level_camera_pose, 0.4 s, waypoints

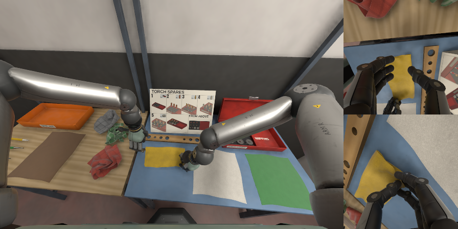R 69 640 259, -22 94 25, 63 33 -70, 0, tips 0 -7 145, 23 -4 145, 0 10 148, -23 -4 144. L -165 559 326, -1 100 1, 25 0 97, 30, tips 0 25 145, 23 -23 147, 0 -23 147, -23 -23 147. Base. Head 0 45. Camera 671, 0 71 70, 100 0 0
R517660315478594525563533430000t500500500i500500500m500500500r500500500 L459640332499600501525500597030t500500500i500500500m500500500r500500500 B500500500 E500500

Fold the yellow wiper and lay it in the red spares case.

R517660315479595524563532430000t500500498i500509502m500497498r500509502 L459640332499600501525500597031
